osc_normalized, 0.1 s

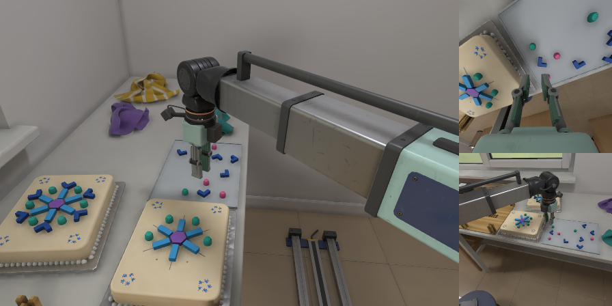R 759 119 102, -1 1 -100, 52 -86 -1, 22. Base. Camera 208 379 538, 72 -44 -54, -51 -86 3

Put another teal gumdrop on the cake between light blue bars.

[0.137, -0.050, -0.018, 0.002, 0.002, -0.086, 0.54, 0.000, 0.000, 0.000]
